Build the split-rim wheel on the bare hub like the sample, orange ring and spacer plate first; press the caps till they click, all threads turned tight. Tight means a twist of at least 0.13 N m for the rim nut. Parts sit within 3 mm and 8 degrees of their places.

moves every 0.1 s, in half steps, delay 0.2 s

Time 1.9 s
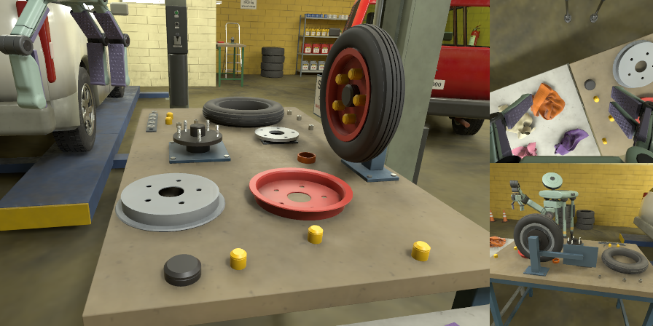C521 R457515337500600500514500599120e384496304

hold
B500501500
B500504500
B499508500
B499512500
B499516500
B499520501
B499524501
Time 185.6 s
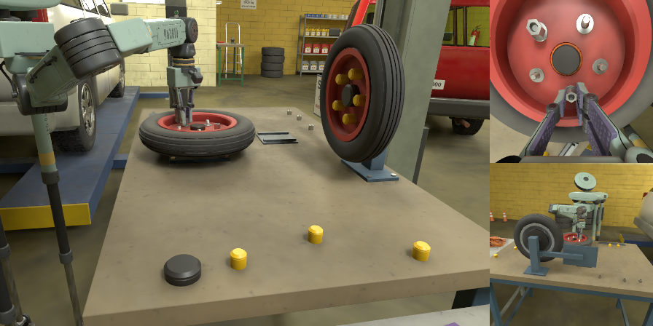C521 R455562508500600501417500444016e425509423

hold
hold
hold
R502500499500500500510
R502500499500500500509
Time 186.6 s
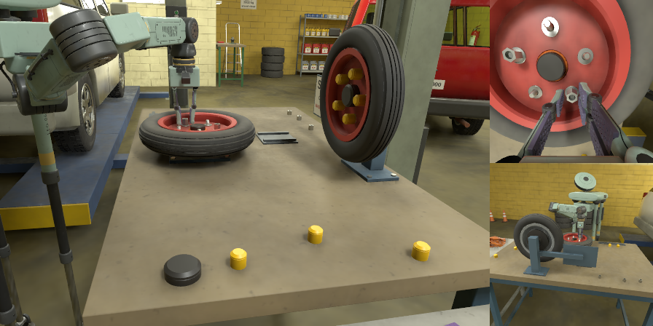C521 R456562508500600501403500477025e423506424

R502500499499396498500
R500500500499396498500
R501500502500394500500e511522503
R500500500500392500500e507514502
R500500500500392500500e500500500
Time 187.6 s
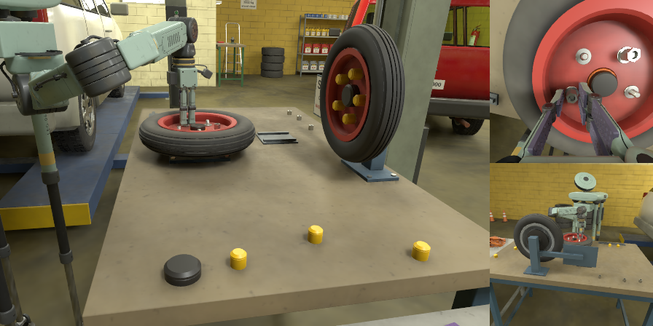C521 R455562509500600500555500417025e429518424

R500500500500394500500e498494501
R500500500500394500500e500502500
R500500500499392498500e498496499
R500500500500392500500e502504499
R500500500500394500500e497496497
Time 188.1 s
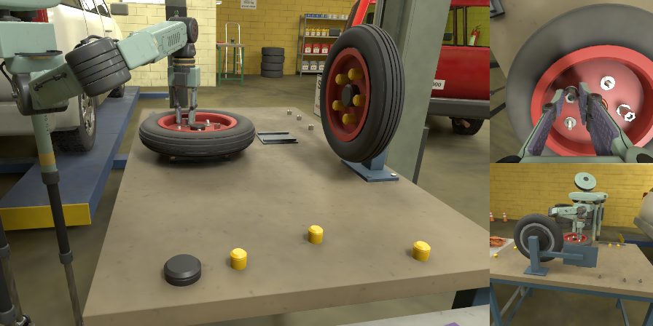C521 R455562508500600500600500502025e429518424

R500500500500394500500e502504499
R500500500500394500500e501498502
R500500500500392500500e502506499
R500500500499394498500e502506499
R500500500500394500500e499500498
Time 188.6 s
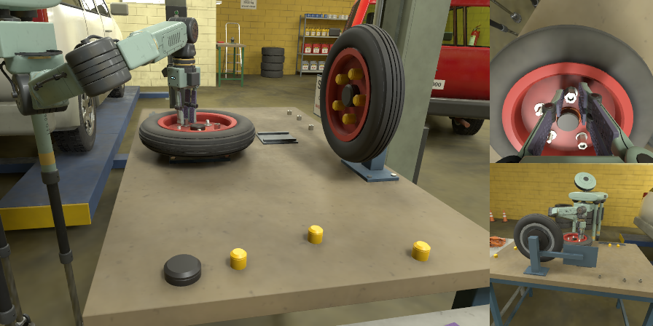C521 R455562509500600500551500586025e429518424

R500500500500394500500e500500500
R500500500500392500500e500500500
R500500500500394500500
R500500500500418500500
R500500500500460500500
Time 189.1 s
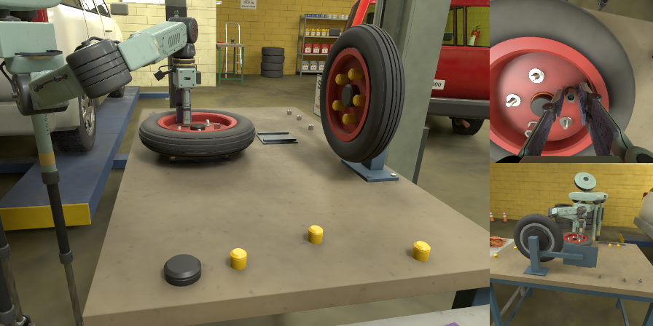C521 R455562508500600500455500589025e429519424

hold
hold
hold
R500500500500500500475
hold
hold
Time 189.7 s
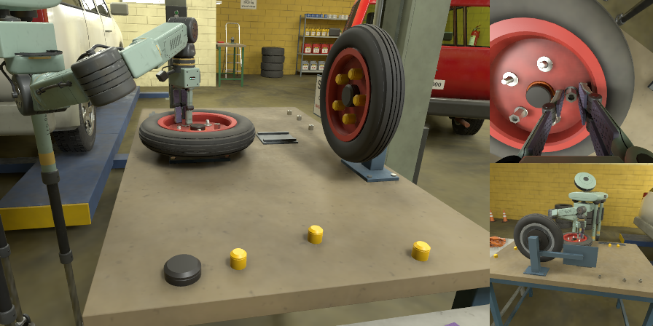C521 R455562508500600500432500574025e431522424

hold
hold
hold
hold
hold
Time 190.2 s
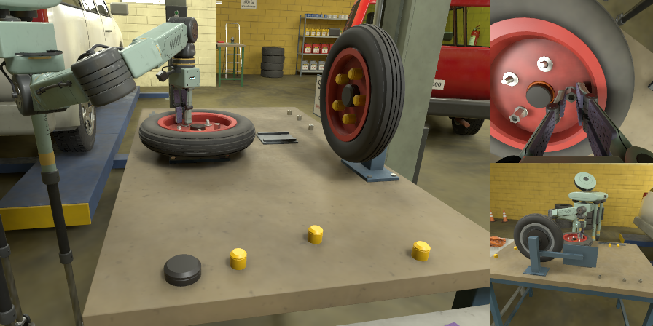C521 R455562508500600500432500574016e431522424

R501500502500524500500
R500500500500568500500e486470495
R500500500500596500500
R500500500500606500500
R500500500500606500500
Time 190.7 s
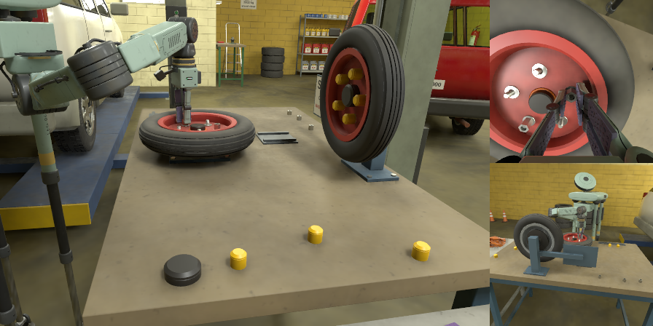C521 R455562508500600500460500592016e429519424

R501500502500606500500
R501500502500604500500e490478501
R501500502500604500500e500498500
R501500502500606500500e502504499
R501500502500608500500e500500500
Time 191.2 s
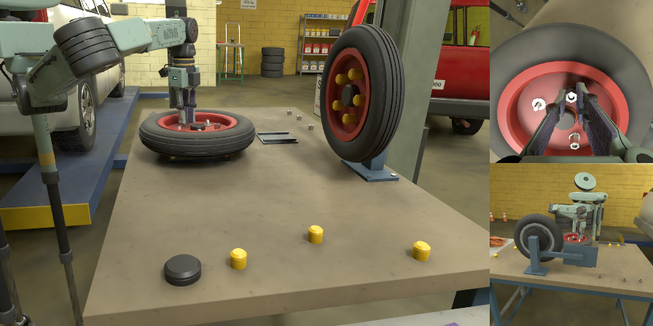C521 R455562508500600500555500584016e425509423

R501500502501608502500e500498500
R501500502501608502500e504506499
R501500502500606500500e500500500
R501500502500604500500e502504499
R501500502500606500500e500500500
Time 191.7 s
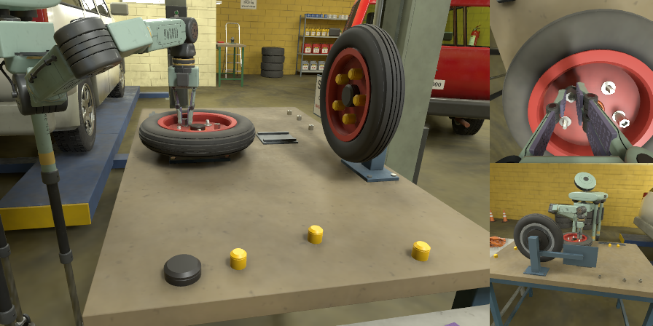C521 R455562508500600500600500498016e425509423

R501500502500606500500e504506499
R501500502500608500500e500498500
R501500502500606500500e500500500
R502500501500606500500e496492501
R502500501500606500500e500500500
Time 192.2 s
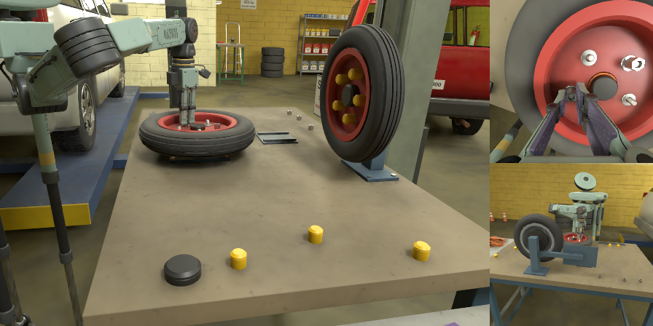C521 R455562508500600500552500415016e425509423

R502500501500606500500e504506499
R502500501500606500500e502502499
R502500501500604500500e500498500
R502500501500608500500e498496499
R502500501500592500500e499500498
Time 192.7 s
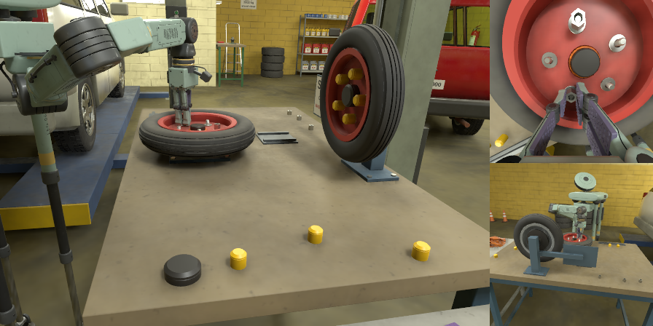C521 R455562508500600500456500410016e425509424

R502500501500568500500e508516498
R502500501500548500500
R502500501502528499500
R502500499502514499500
R500500500500506500500
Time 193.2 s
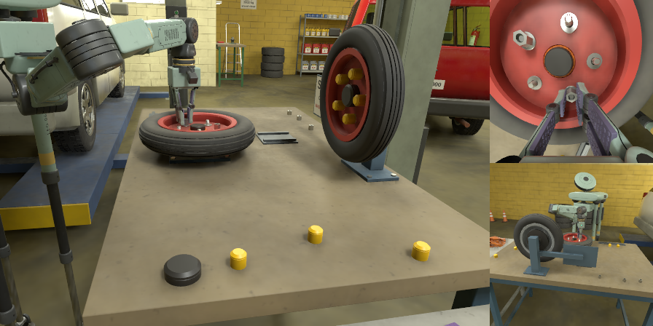C521 R455562508500600500410500456016e425510424

hold
hold
R500500500500502500510
R500500500500502500509
R500500500500500500500
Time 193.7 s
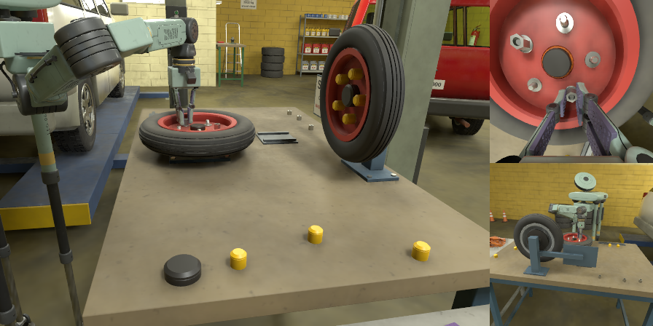C521 R455562508500600500409500459016e425509423

hold
hold
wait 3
R502474501500500500505
R507446504
R530436519e515476531
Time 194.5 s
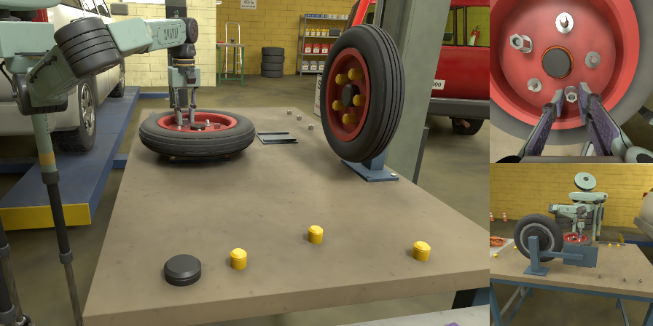C521 R455562508500600500409500460025e425508424

R556442537e533480551
R576464550e545486567
R584486556e549494574
R586498558e549502576
R588500559
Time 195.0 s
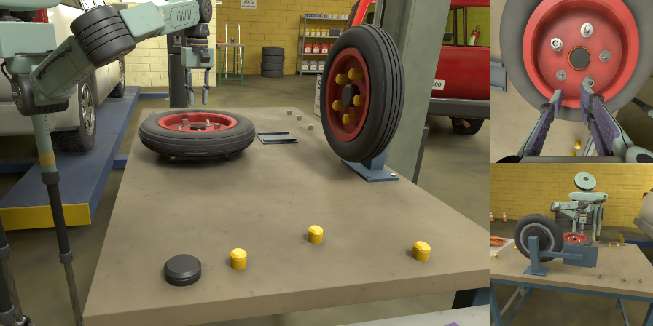C521 R466548516499600501409500460030e431504434

R591500560
R591500560
R591502560
R588508559
R576532550
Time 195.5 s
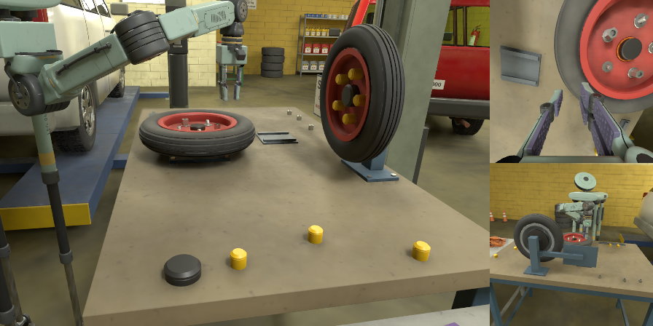C521 R490547532499600500409499459030e443505457

R563558541
R537568523
R515564508
R502538501
hold
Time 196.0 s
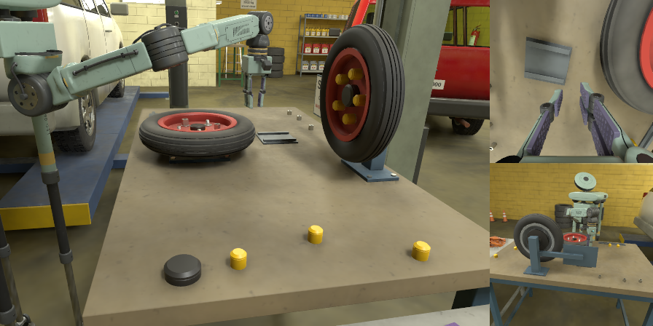C521 R508559544499600500409499460030e450514476

R500504500
hold
hold
hold
B500501500
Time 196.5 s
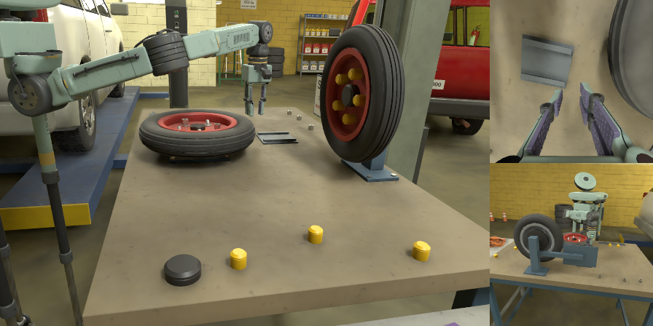C521 R508562544500600500409500459030e450515476

B502505500
R500500500 B504510500
B505515500
B506520500
B508526500
B510529501
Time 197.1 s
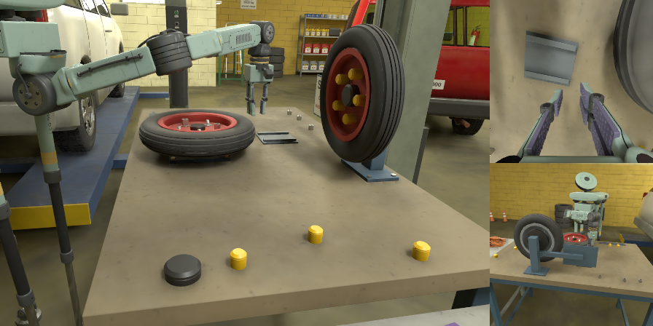C521 R510562547500600501409500459030e452515479

B511533501
B512536501
B513538500
B514540500
B514542500
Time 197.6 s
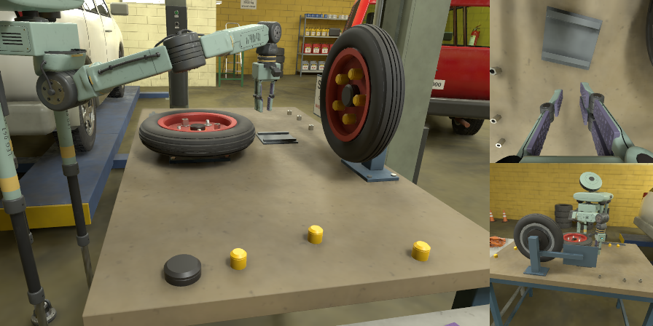C521 R518562564500600501409500459030e460515495

B514542501
B514542501
B514542501
B513540500
B512538500
